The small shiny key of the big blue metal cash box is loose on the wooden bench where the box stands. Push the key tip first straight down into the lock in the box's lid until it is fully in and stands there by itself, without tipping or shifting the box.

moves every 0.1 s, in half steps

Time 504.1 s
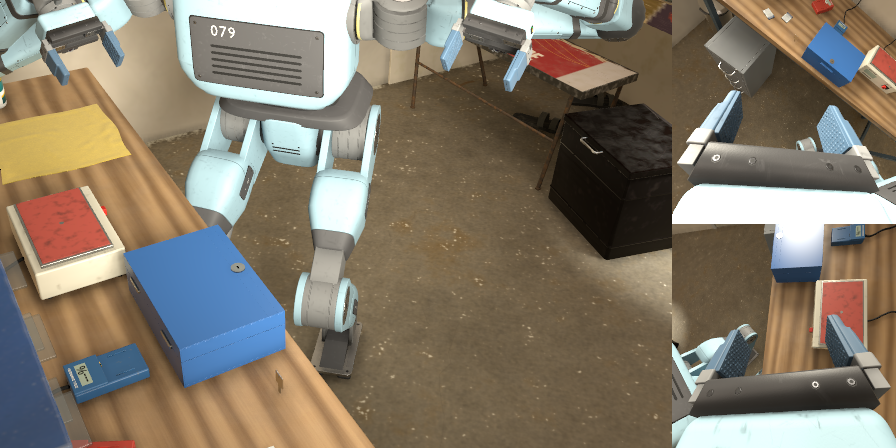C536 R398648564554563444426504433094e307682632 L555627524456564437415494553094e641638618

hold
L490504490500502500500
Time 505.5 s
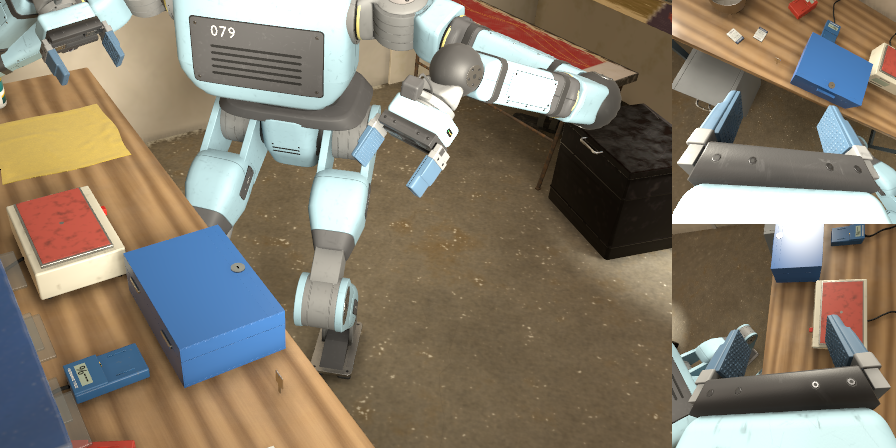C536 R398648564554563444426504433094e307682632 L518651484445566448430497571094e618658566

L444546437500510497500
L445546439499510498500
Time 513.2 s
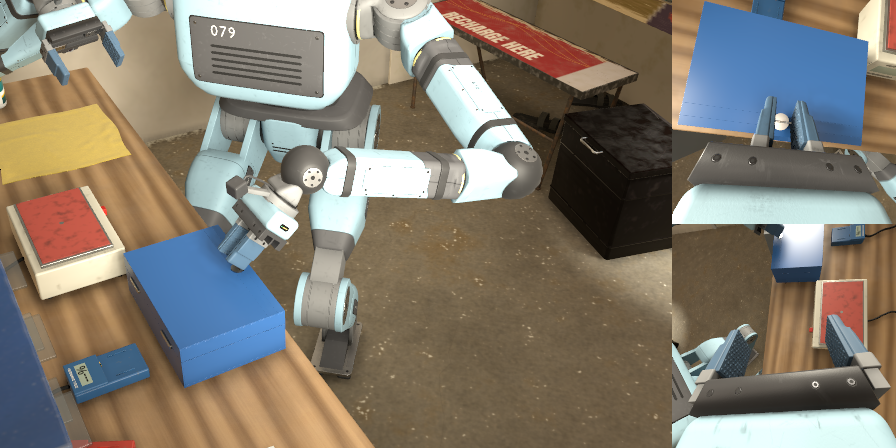C536 R398648564554563444426504433094e307682632 L462693492437568463449500586021e583682545

hold
hold
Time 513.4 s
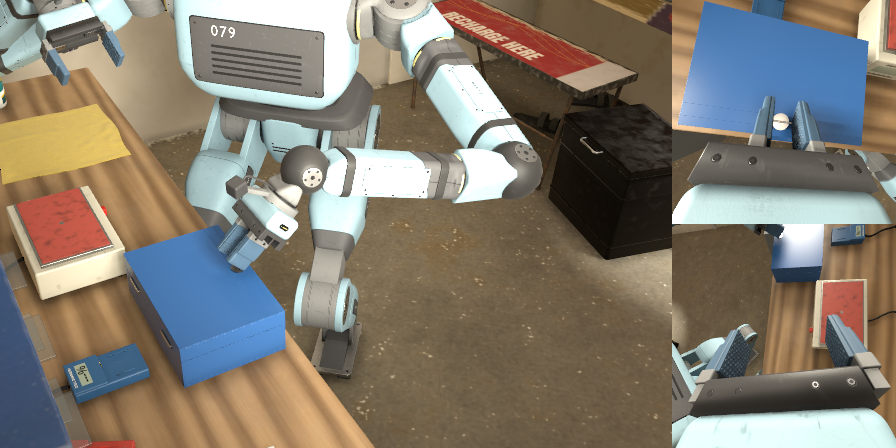C536 R398648564554563444426504433094e307682632 L462693492437568463449500586035e582682544

hold
L500500500
hold
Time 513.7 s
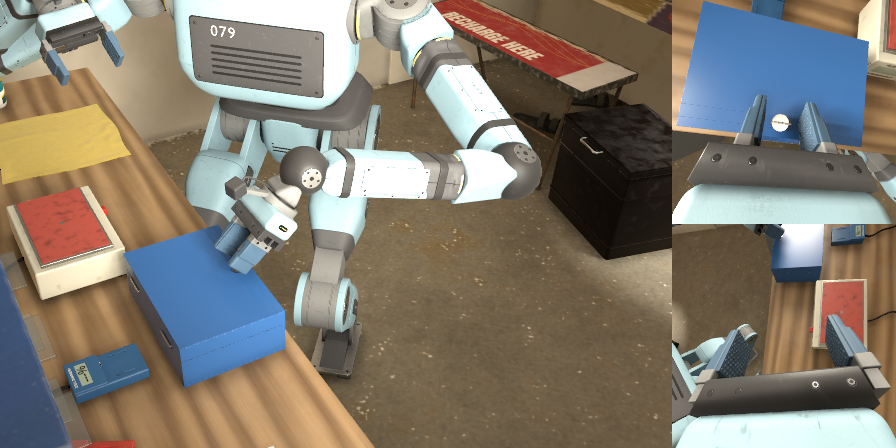C536 R398648564554563444426504433094e307682632 L462694492437568463449500586042e582683544

L501496502500500500510
L503480500
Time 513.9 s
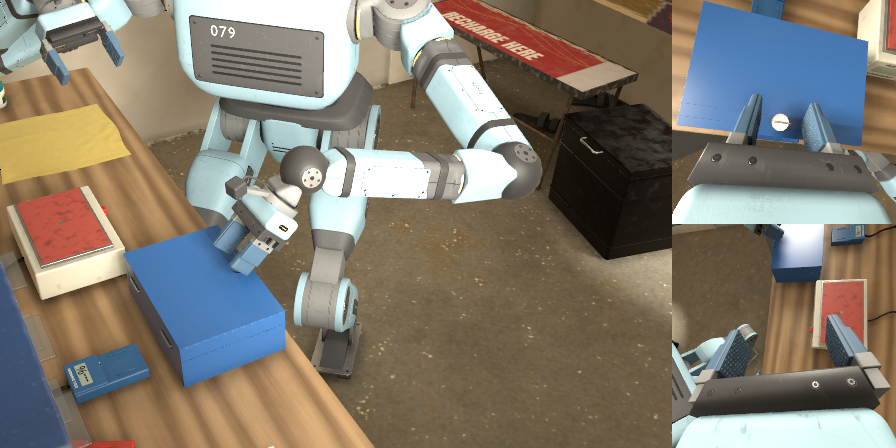C536 R398648564554563444426504433094e307682632 L462693492437568463449500586051e582683544

L504460502500500500514
L509440506
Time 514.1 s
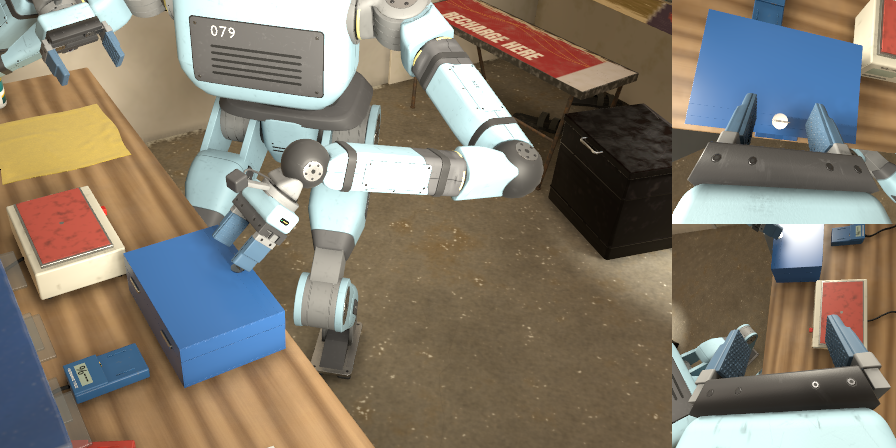C536 R398648564554563444426504433094e307682632 L462690492437568463449500586062e583681544

L517428510500500500514
L526432516
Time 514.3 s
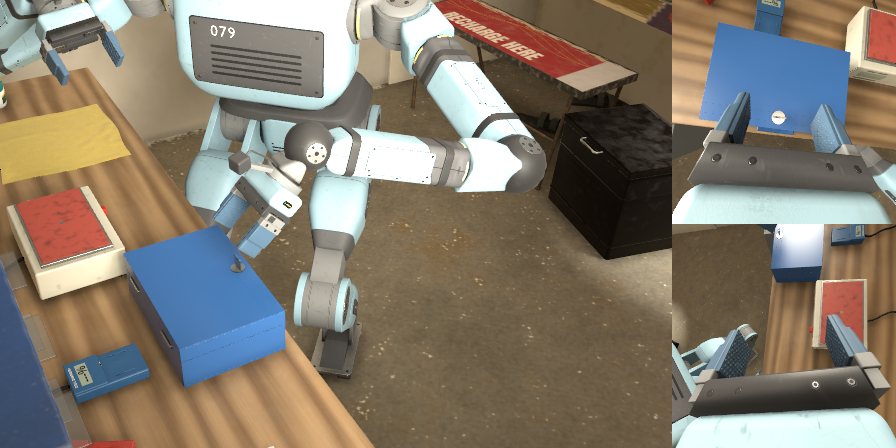C536 R398648564554563444426504433094e307682632 L464681493437568463449500586080e584678543

L531442517500500500514
L526460516
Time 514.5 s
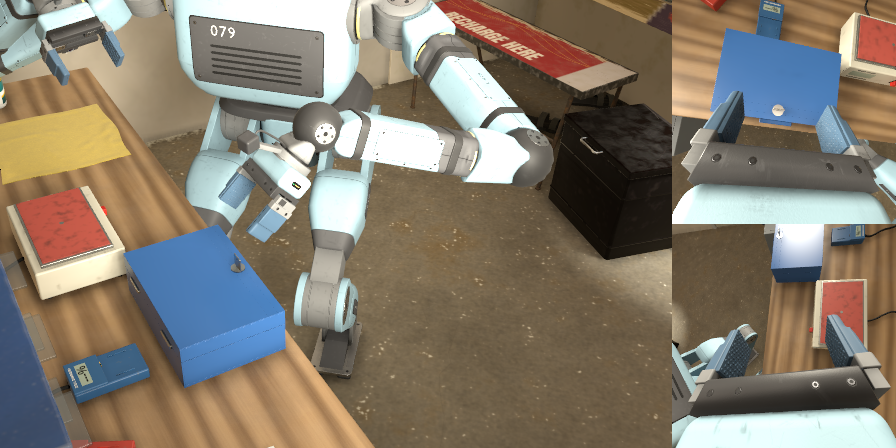C536 R398648564554563444426504433094e307682632 L467675495437568463449500586094e586675544

L521474512e522482507
L512488506e512486504
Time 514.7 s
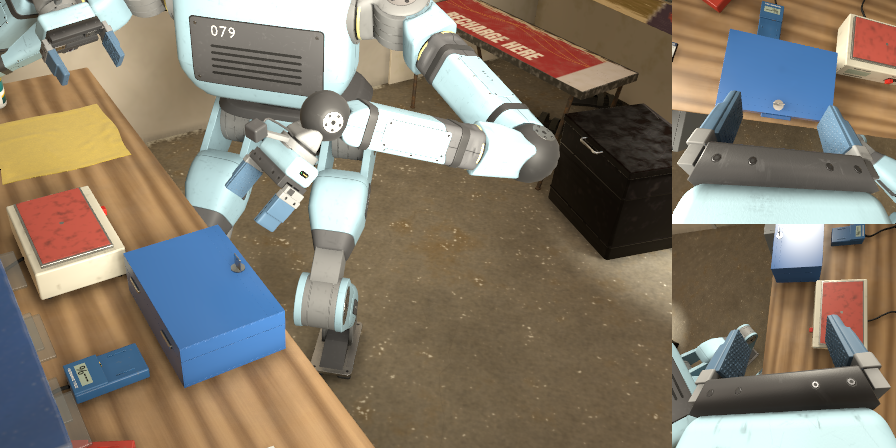C536 R398648564554563444426504433094e307682632 L470671497437568463449500586094e589673544

hold
L500500500
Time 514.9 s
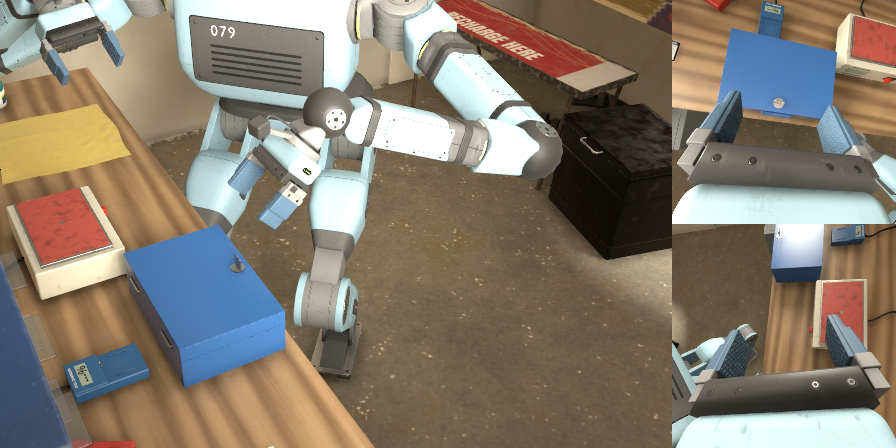C536 R398648564554563444426504433094e307682632 L470671497437568463449500586094e589672545

hold
hold
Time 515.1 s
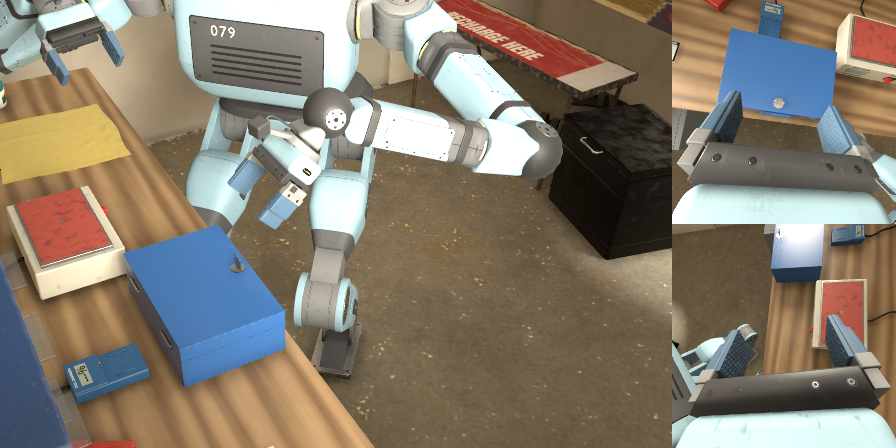C536 R398648564554563444426504433094e307682632 L470671497437568463449500586094e589672545

hold
hold
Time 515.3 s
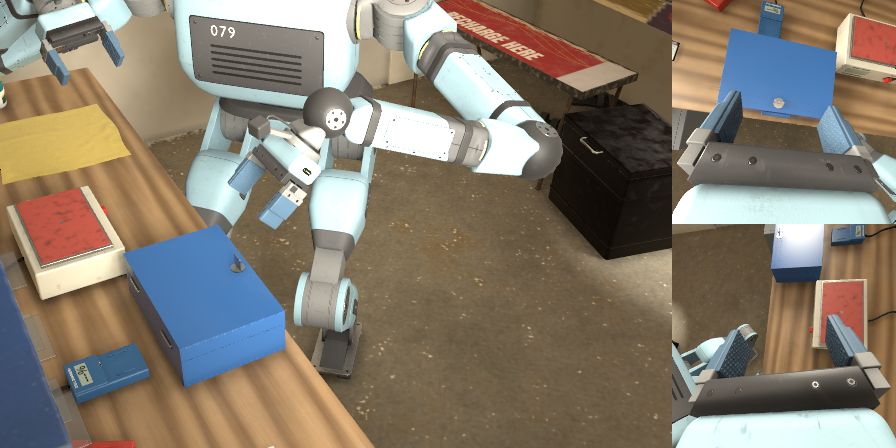C536 R398648564554563444426504433094e307682632 L470671497437568463449500586094e589672545

hold
hold
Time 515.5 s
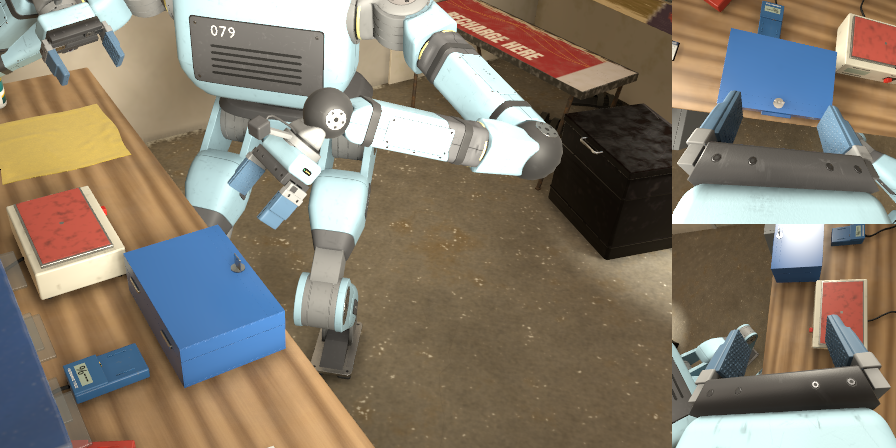C536 R398648564554563444426504433094e307682632 L470671497437568463449500586094e589672545

done
